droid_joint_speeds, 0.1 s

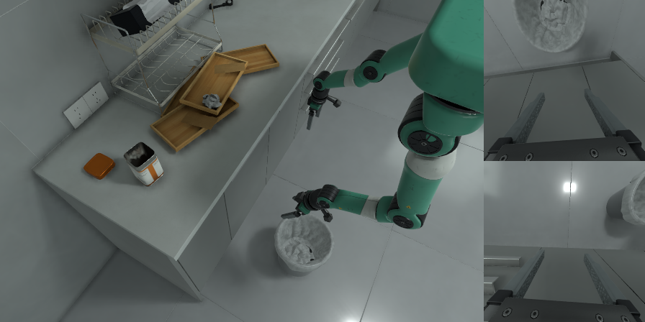R joints 7 31 24 0 -55 -7, 358 -244 552, 0 0 -100, 0 100 0, 80. L joints 0 -20 84 0 -35 0, 237 199 554, 48 0 -88, 0 100 0, 80. Torso joints 202. Base. Camera 77 720 1672, 33 -45 -83, -83 -55 -3

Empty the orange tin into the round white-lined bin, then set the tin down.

[0.01, 0.27, -0.69, 0.00, 0.41, -0.01, 0.00, 0.00, 0.04, -0.11, 0.00, 0.08, 0.00, 0.00, -0.005, 0.000, 0.000, 0.00]
